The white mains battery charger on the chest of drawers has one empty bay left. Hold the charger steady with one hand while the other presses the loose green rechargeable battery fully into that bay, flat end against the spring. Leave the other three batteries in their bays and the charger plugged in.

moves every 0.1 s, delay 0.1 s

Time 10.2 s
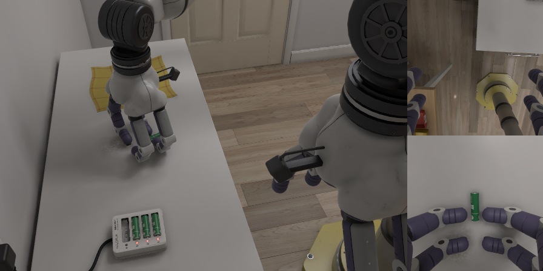C543 R457671427497600498557500418024t529475710i529525710m471525710r471475710e519573530 L543619324500600500476500597202t529617735i529383735m471383735r471617735e626552243

Ri500501501
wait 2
R500500500
hold
Rt500505500i500495500m500496500r500504500
R500501500
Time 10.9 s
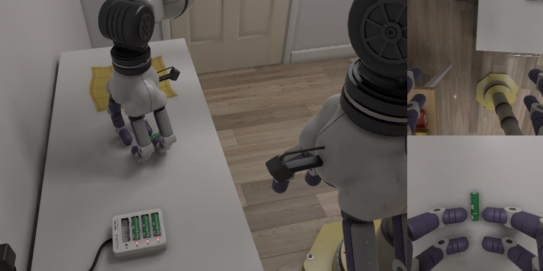C543 R457671427497600498557500418025t529475711i529525710m471525710r471475710e519573530 L543619324500600500476500597202t529617735i529383735m471383735r471617735e626552243

Rt500505500i500495500m500495500r500505500
R500501500t500503500i500495500m500496500r500504500
R500502500t500503500i500495500m500496500r500504500
Rt500503500i500495500m500496500r500504500
R500501500t500498500i500501500m500496500r500504500
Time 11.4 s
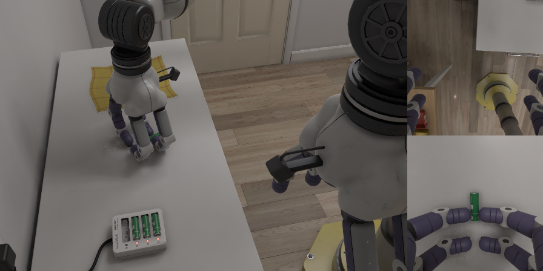C543 R457671427497600498557500418011t529482710i529518710m471518710r471482710e519573530 L543619324500600500476500597202t529617735i529383735m471383735r471617735e626552243

Rm500496500r500504500
Rm500496500r500504500
R500501500m500496501r500504501
Rm500495501r500504501
Rt500502500i500498500m500499499r500501499
